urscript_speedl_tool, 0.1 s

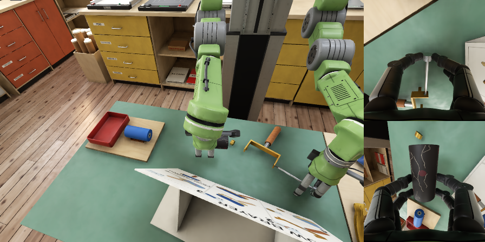R 38 497 367, 4 90 44, -8 44 -89, 42, tips 18 -29 146, 18 29 146, -18 28 146, -18 -30 146. L 350 571 239, 0 100 0, -70 0 -72, 15, tips 18 21 146, 18 -9 146, -18 -64 146, -18 53 146. Base. Camera 603, -6 73 68, 100 8 0

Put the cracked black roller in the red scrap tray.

speedl(in_tool([-0.206, -0.045, 0.021, -0.02, -0.26, -0.62]), a=5) # right
rq_move(200) # right
set_thumb([0.000, 0.000, 0.000]) # right
set_index([0.000, 0.000, 0.000]) # right
set_middle([0.000, 0.000, 0.000]) # right
set_ring([0.000, 0.000, 0.000]) # right
speedl(in_tool([-0.003, 0.001, -0.002, 0.00, 0.00, 0.00]), a=5) # left
rq_move(255) # left
set_thumb([0.000, 0.000, 0.000]) # left
set_index([0.000, 0.000, 0.000]) # left
set_middle([0.000, 0.000, 0.000]) # left
set_ring([0.000, 0.000, 0.000]) # left
set_base([0.000, 0.000, 0.00])
